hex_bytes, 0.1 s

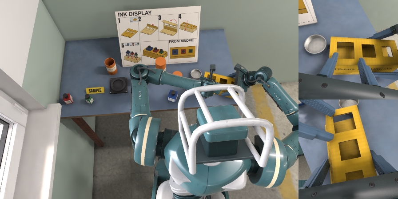R 355 1073 578, -56 81 18, 30 0 95, 92. L 274 1035 580, 31 76 57, 88 0 -48, 48. Base. Camera 1094, -4 90 43, 100 4 0

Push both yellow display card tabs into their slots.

8097F480880080080039D7E18037F7800800800909800800800
